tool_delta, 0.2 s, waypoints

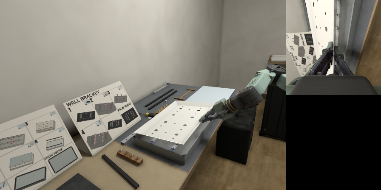R 276 445 779, -61 64 46, 51 77 -38, 2. Base. Camera 548, -3 34 94, 100 9 0

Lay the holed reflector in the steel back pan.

R501510509500501501499 B500500500
